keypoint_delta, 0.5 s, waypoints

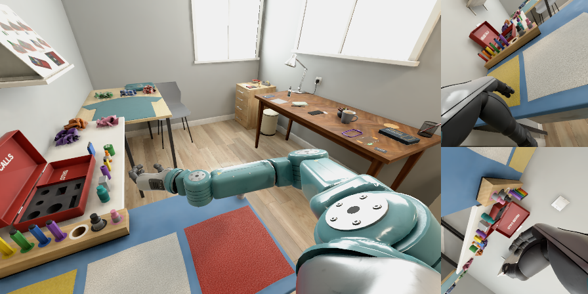R -226 365 455, -41 15 90, -91 0 -41, 28, tips 15 25 124, 22 68 125, 4 68 125. L -276 522 5, 2 100 -2, 77 -3 -64, 96, tips 15 12 123, 21 -106 124, 4 -106 125. Base. Head -50 32. Camera 1408, 0 53 85, 100 0 0

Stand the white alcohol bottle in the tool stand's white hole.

R540480512529558490515550497t500498500i499502500m500502500 L500500500500500500500500500 E501501
